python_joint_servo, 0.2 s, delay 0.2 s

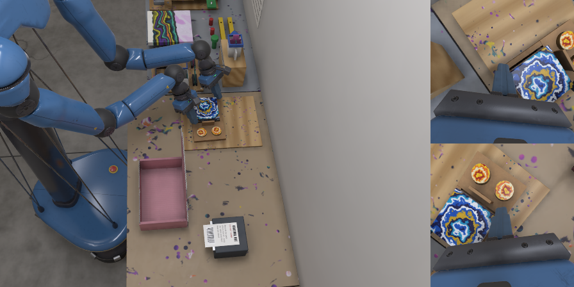R joints -47 25 71 -26 -92 -101, 502 100 51, 36 -26 -90, -55 -83 2, 0. L joints 10 13 89 17 -82 138, 591 235 51, 37 -24 -90, -54 -84 0, 0. Torso joints 727. Base. Camera 547 -780 1372, 3 51 -86, 100 6 7
right.servo_j([-0.828, 0.436, 1.233, -0.450, -1.606, -1.765])
right.gripper.move(0.000)
left.servo_j([0.168, 0.222, 1.546, 0.305, -1.426, 2.407])
left.gripper.move(0.000)
torso.move(0.727)
base.move(0.000, 0.000, 0.000)

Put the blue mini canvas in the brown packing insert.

right.servo_j([-0.826, 0.442, 1.208, -0.457, -1.577, -1.754])
left.servo_j([0.167, 0.224, 1.519, 0.321, -1.408, 2.398])
